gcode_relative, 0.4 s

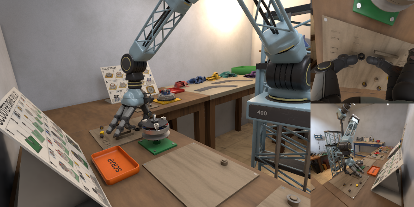R 514 -448 14, 9 1 -100, 99 6 9, 21, tips 0 -24 158, 30 125 156, 0 21 160, -30 123 159. Base. Camera 950 187 321, -64 -73 -26, -73 67 -9

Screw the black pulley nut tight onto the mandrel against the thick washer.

G91 G1 X0.4 Y0.2 Z-3.5 A0.0 B0.0 C0.0 S9.3
M100 (thumb) 0.0 4.7 0.3
M100 (middle) 0.0 -6.1 0.0
